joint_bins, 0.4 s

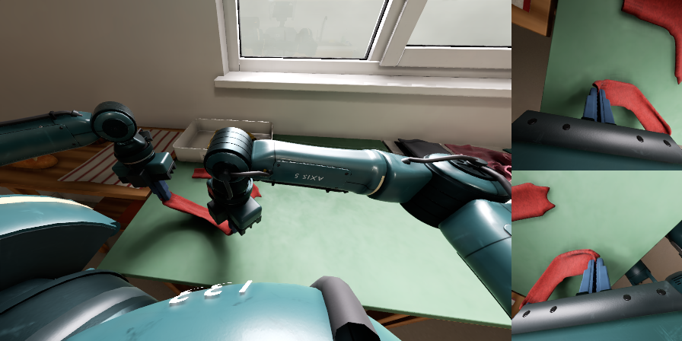R joints 86 -11 -85 99 -96 93 -44, 279 153 83, 4 7 -100, -45 -89 -8, 3. L joints 68 99 -66 133 97 -85 59, 287 366 84, 2 -8 -100, 41 -91 8, 3. Torso joints 280. Base. Head 22 42. Camera 107 31 435, 69 28 -67, 38 -93 0

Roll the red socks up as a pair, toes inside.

135 126 133 86 132 128 89 14 130 90 140 83 123 106 119 9 128 128 128 128 128 128
